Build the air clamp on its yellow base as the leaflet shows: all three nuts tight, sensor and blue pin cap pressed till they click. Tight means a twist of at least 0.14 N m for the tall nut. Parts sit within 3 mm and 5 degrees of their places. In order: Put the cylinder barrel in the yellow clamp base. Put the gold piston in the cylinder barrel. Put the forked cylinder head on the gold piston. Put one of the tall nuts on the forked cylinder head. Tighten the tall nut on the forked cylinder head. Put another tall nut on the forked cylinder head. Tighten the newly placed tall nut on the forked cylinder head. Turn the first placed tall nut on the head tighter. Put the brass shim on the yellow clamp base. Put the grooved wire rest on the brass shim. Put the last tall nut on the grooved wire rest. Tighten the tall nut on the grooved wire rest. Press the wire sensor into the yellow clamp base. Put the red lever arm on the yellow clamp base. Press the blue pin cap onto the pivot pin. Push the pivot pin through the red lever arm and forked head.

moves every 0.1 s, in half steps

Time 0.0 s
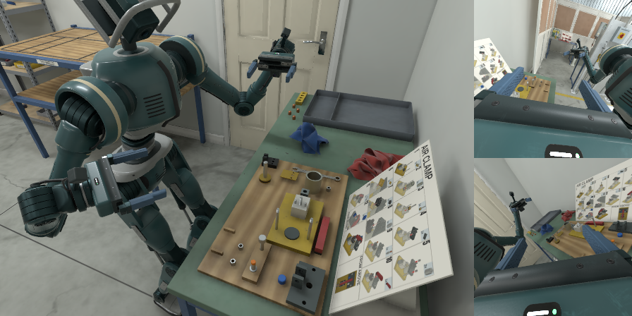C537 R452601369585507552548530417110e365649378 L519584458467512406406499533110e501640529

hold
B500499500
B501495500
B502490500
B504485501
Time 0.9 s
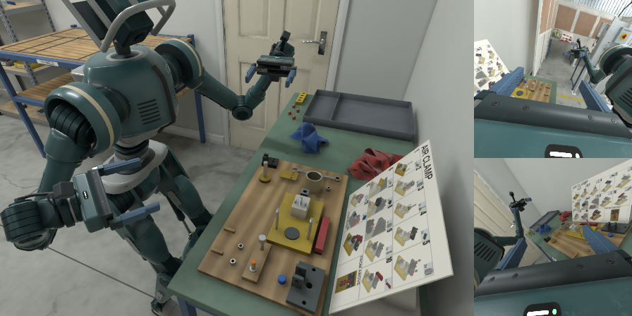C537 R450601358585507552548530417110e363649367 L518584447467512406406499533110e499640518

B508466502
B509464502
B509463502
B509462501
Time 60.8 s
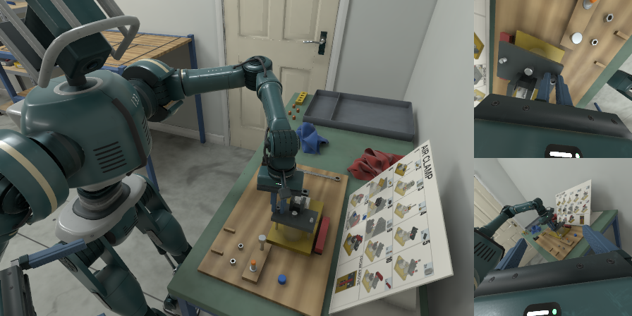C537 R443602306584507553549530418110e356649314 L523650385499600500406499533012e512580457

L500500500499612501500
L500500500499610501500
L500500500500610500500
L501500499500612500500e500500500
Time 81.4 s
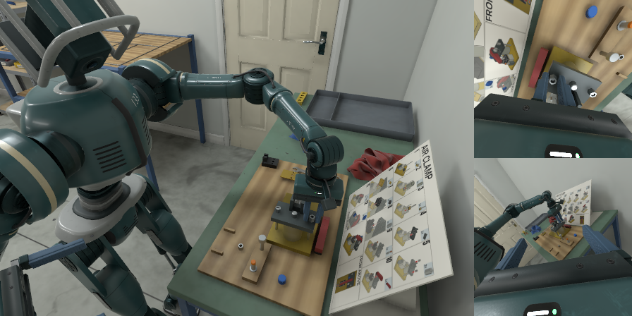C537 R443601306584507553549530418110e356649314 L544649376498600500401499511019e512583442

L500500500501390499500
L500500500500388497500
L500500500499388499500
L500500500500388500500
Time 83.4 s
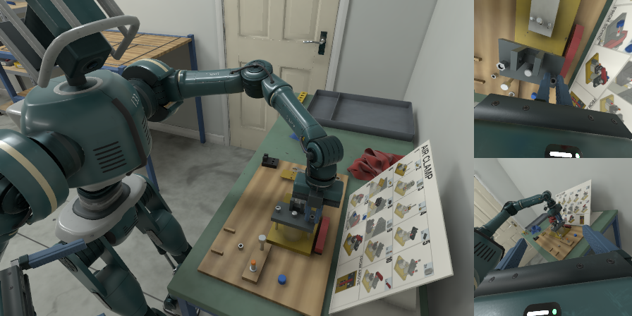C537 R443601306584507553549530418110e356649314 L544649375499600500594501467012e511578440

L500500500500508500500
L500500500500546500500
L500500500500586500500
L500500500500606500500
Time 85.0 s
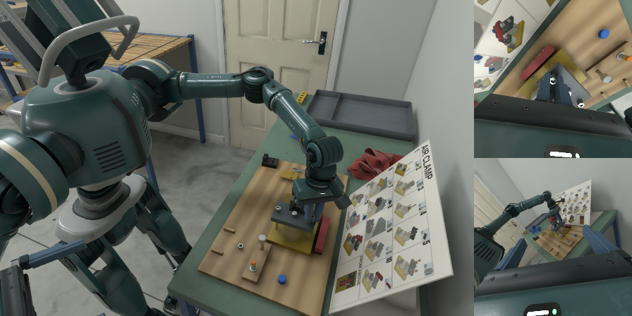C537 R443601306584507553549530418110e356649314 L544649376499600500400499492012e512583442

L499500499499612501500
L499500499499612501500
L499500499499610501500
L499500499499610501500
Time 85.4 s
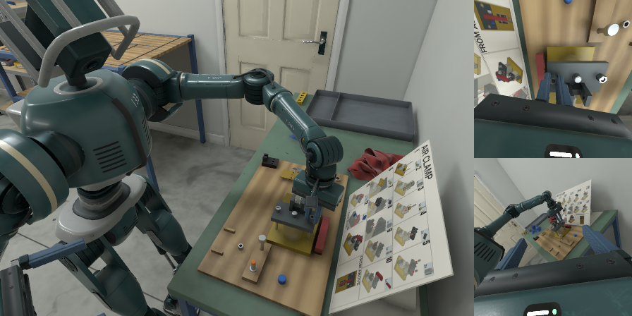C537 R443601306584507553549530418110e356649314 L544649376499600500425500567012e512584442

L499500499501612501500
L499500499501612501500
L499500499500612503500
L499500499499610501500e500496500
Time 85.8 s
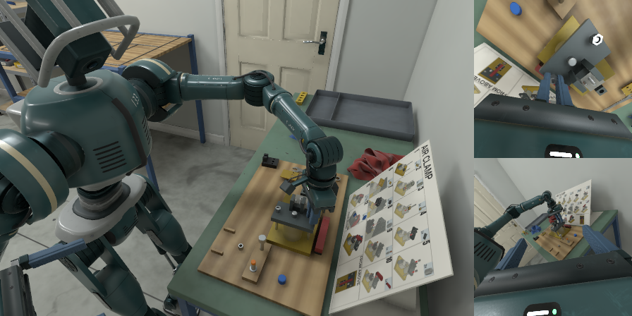C537 R443601306584507553549530418110e356649314 L544649376499600500497500600012e512585442

L499500499499610501500
L499500499500612500500
L499500499500604500500
L499500499501566501500
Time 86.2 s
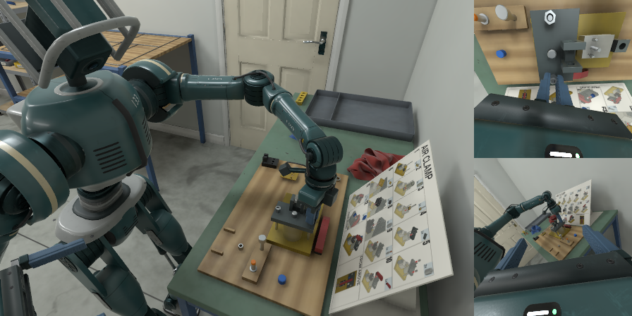C537 R443601306584507553549530418110e356649313 L544649376500600500568501573012e512585442

L499500499501526501500
hold
hold
L499500499500500500510
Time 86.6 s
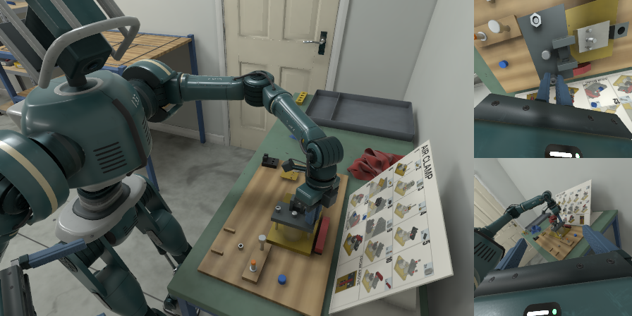C537 R443601306584507553549530418110e356649313 L544649376499600500576500565012e512585442

L499500499500500500507
hold
hold
L501500501500492500500
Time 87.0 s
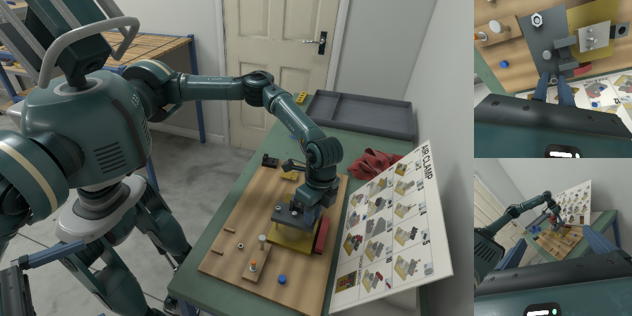C537 R443601306584507553549530418110e356649313 L544649375499600500576500565019e512585442

L501500501500454500500
L501500501500414500500
L500500500500394500500
L500500500500390500500
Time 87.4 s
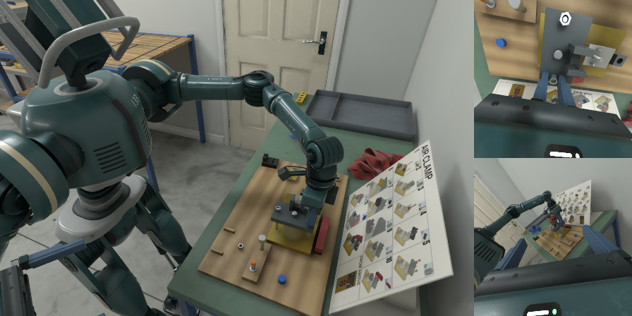C537 R443601306584507553549530418110e356649313 L544649375499600500535500594019e512585442

L500498500500388500500
L500498500501388499500
L500500500501388499500
L500500500499390499500e501490499
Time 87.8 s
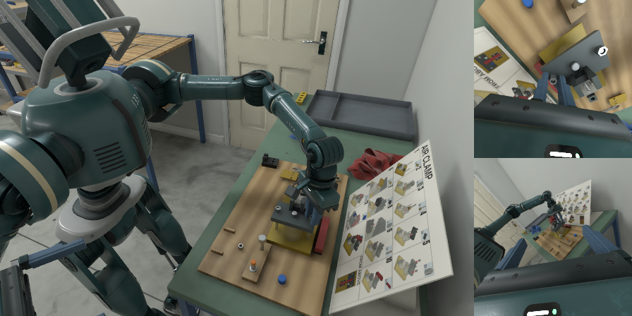C537 R443601306584507553549530418110e356649313 L544649375499600500456499590019e512585441

L500500500499390499500
L499500501500388500500
L500502500500388500500
L500500500501390499500
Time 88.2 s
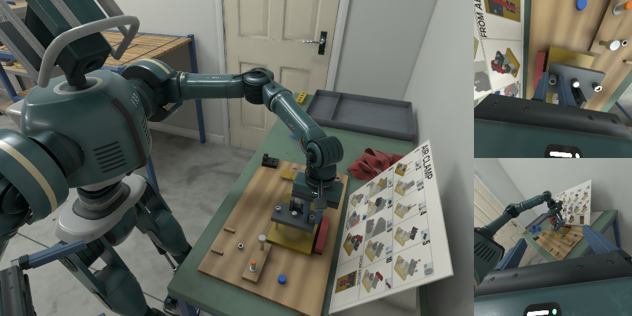C537 R443602306584507553549530418110e356649314 L544649375499600500405499531019e512583442

L500500500501390499500
L500500500500388500500
L500500500500388500500
L500500500500388500500e499488499
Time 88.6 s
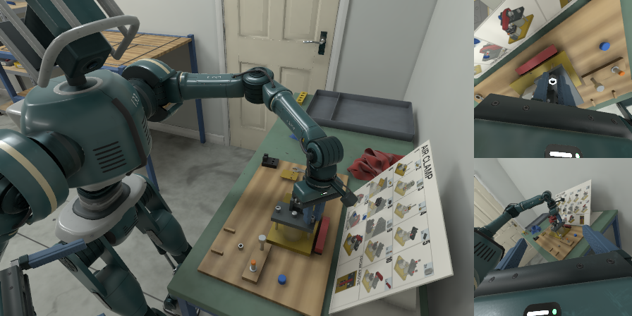C537 R443601306584507553549530418110e356649314 L544649376499600500412499453019e512583441

L500500500500390500500
L500498500501390499500
L500500500501388499500
L500500500501388499500
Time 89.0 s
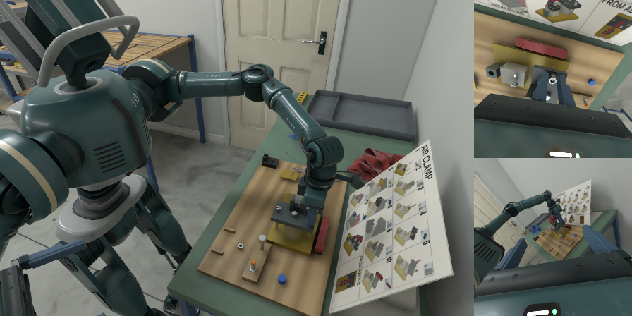C537 R443601306584507553549530418110e356649314 L544649375499600500473500404019e511581441

L500500500500390500500
L500500500500390500500
L500500500500388500500
L500500500501388499500
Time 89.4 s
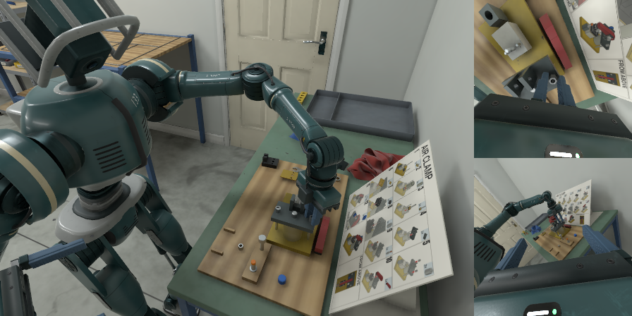C537 R443601306584507553549530418110e356649314 L544649375499600500551500414019e511580441

L500500500501390499500e497488497
L500500500500396500500
L500500500500432500500
hold
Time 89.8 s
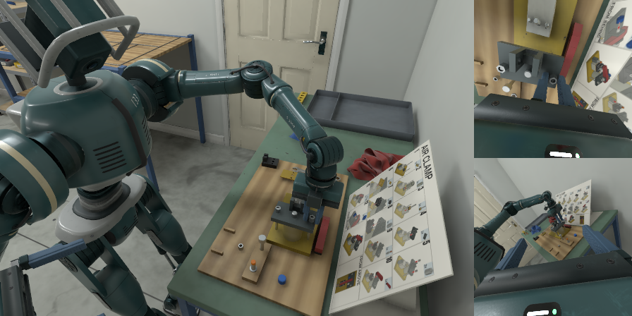C537 R443601306584507553549530418110e356649314 L544649375499600500594501465019e511578440

hold
L500500500500500500481
hold
hold
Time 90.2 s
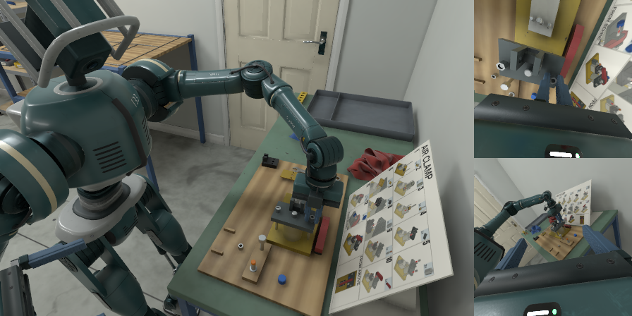C537 R443601306584507553549530418110e356649314 L544649375499600500594501467012e511578440

hold
L500500500500508500500
L500500500500546500500
L500500500500586500500
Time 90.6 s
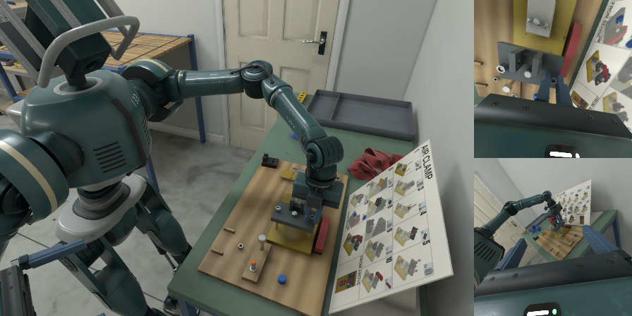C537 R443601306584507553549530418110e356649314 L544649375499600500589501455012e511578440

L500500500500606500500
L500500500499610501500
L500500500499612501500
L500500500500612500500
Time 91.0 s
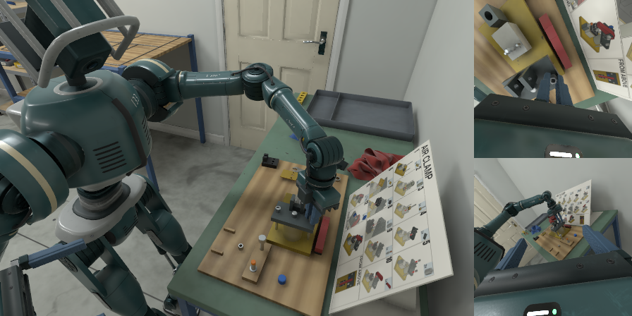C537 R443601306584507553549530418110e356649314 L544649376499600500531500405012e511580441

L500500500500610500500
L500500500500610500500
L501500499500612500500e500502500
L501500499499612501500
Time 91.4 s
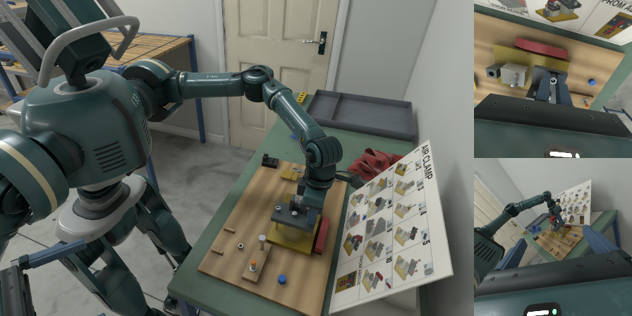C537 R443601306584507553549530418110e356649314 L544649376499600500453500412012e512582441

L501500499499612501500
L501500499500610500500
L500500497500610500500
L500500497499612501500
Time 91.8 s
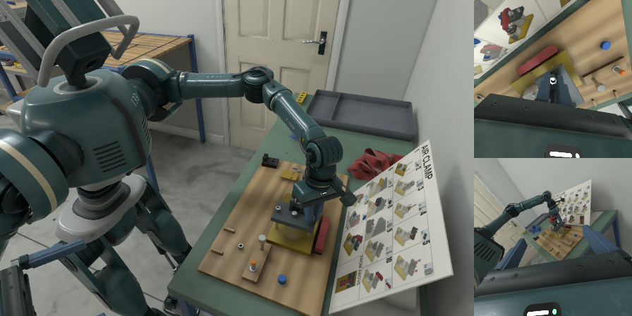C537 R443601306584507553549530418110e356649314 L544649376499600500404499472012e512583442

L500500497499612501500
L499500499500612500500
L499500499500612500500
L499500499499612501500
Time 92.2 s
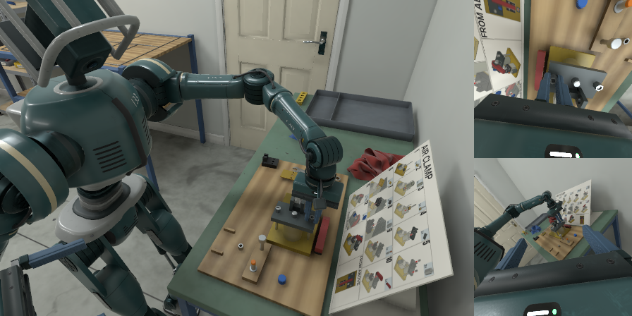C537 R443601306584507553549530418110e356649314 L544649376500600500414500551012e512584442

L499500499500610503500
L499500499500610503500e499498499
L499500499500612500500
L499500499500612500500
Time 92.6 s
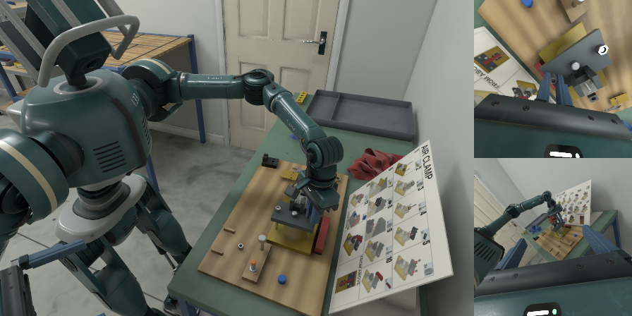C537 R443601306584507553549530418110e356649314 L544650376499600500476500597012e512584442

L499500499500612500500
L499500499501612501500
L499500499501610501500
L497500500499604501500
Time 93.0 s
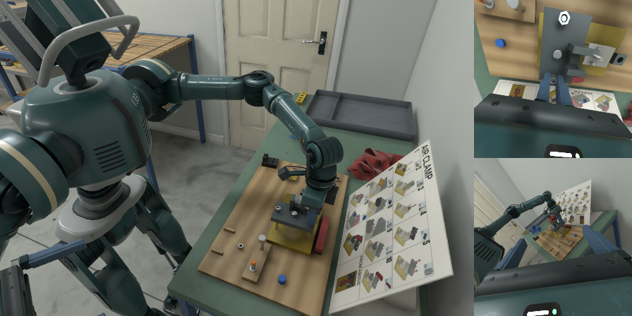C537 R443601306584507553549530418110e356649314 L544650376499600500554500584012e512585442

L497500500499566501500
L497500500500526500500
hold
hold
